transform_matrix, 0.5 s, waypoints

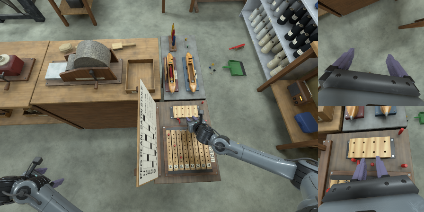R 422 -250 55, 63 -1 -78, -1 -100 0, 29. L 267 505 124, 10 -5 -99, -63 -78 -3, 94. Base. Head -12 68. Camera 216 -12 888, 37 -8 -93, -21 -98 0
right matrix: 0.780 -0.012 0.626 0.422 -0.009 -1.000 -0.007 -0.250 0.626 -0.001 -0.780 0.055; gripper: 0.029
left matrix: 0.772 -0.627 0.103 0.267 -0.625 -0.779 -0.049 0.505 0.111 -0.026 -0.993 0.124; gripper: 0.094
base: 0.000 0.000 0.000
head: -0.208 1.187

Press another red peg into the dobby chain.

right matrix: 0.779 -0.010 0.627 0.422 -0.008 -1.000 -0.006 -0.251 0.627 -0.001 -0.779 0.051
left matrix: 0.772 -0.627 0.103 0.267 -0.625 -0.779 -0.050 0.504 0.111 -0.026 -0.993 0.124
